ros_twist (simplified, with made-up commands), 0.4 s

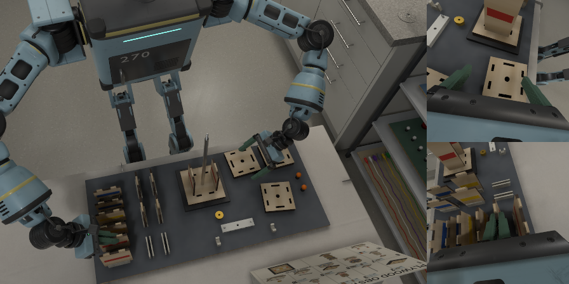R 561 -273 114, 8 67 -73, 99 -11 0, 6. L 442 233 64, -3 -70 -71, -100 4 0, 110. Base. Camera 984 -207 1250, -47 25 -84, 38 92 7

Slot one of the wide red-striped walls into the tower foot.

right_twist: {linear: {x: 0.000, y: -0.001, z: 0.064}, angular: {x: 0.00, y: 0.00, z: 0.00}}
right_gripper: {position: 0.000}
left_twist: {linear: {x: 0.000, y: 0.000, z: 0.000}, angular: {x: 0.00, y: 0.00, z: 0.00}}
left_gripper: {position: 0.110}
cmd_vel: {linear: {x: 0.000, y: 0.000}, angular: {z: 0.000}}
